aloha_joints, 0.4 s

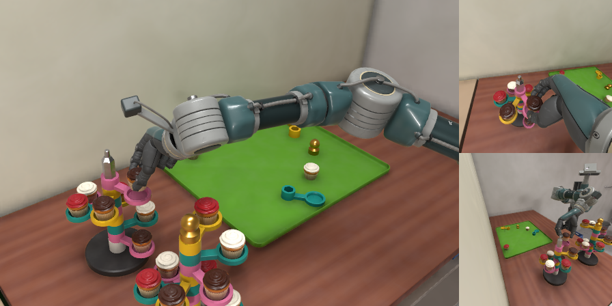R joints 108 31 -106 54 61 -87 123, 755 -339 228, 48 -3 -88, -5 -100 0, 32, tips 14 23 124, 24 70 125, 6 70 125, -10 42 57, -22 41 52. Torso joints 575. Base. Camera 731 413 778, -15 -82 -56, -99 16 4
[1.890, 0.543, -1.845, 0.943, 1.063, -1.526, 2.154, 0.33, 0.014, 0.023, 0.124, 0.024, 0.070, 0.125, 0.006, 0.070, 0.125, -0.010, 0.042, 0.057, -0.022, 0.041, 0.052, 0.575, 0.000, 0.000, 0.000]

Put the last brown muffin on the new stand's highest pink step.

[1.888, 0.543, -1.844, 0.940, 1.063, -1.523, 2.152, 0.18, 0.014, 0.029, 0.123, 0.023, 0.067, 0.124, 0.006, 0.068, 0.124, -0.010, 0.042, 0.057, -0.021, 0.041, 0.052, 0.575, 0.000, 0.000, 0.000]
